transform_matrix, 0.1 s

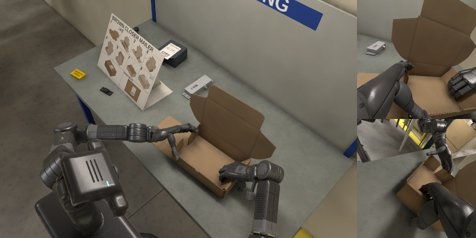R 504 -90 23, 0 0 -100, -26 97 0, 60, tips 15 9 124, 21 84 125, 4 84 125, -12 85 122, -28 86 109. L 472 133 78, 25 -77 -59, -96 -28 -6, 96, tips 21 30 113, 23 -121 113, 11 -122 114, -14 -124 111, -29 -116 93. Base. Camera 20 -314 1107, 40 45 -80, 75 -66 0
right matrix: -0.966 -0.258 0.001 0.504 -0.258 0.966 0.005 -0.090 -0.002 0.005 -1.000 0.023; gripper: 0.060; thumb: 0.015 0.009 0.124; index: 0.021 0.084 0.125; middle: 0.004 0.084 0.125; ring: -0.012 0.085 0.122; little: -0.028 0.086 0.109
left matrix: 0.121 -0.959 0.255 0.472 -0.579 -0.277 -0.767 0.133 0.806 -0.055 -0.589 0.078; gripper: 0.096; thumb: 0.021 0.030 0.113; index: 0.023 -0.121 0.113; middle: 0.011 -0.122 0.114; ring: -0.014 -0.124 0.111; little: -0.029 -0.116 0.093
base: 0.000 0.000 0.000

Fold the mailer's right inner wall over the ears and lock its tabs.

right matrix: -0.966 -0.259 0.000 0.505 -0.259 0.966 0.004 -0.090 -0.001 0.004 -1.000 0.022; gripper: 0.034; thumb: 0.017 0.033 0.125; middle: 0.003 0.074 0.127; ring: -0.015 0.074 0.123; little: -0.030 0.069 0.111
left matrix: 0.138 -0.960 0.244 0.474 -0.576 -0.278 -0.769 0.134 0.806 -0.034 -0.591 0.067; thumb: 0.015 0.026 0.115; index: 0.021 -0.122 0.113; middle: 0.004 -0.123 0.114; ring: -0.012 -0.120 0.114
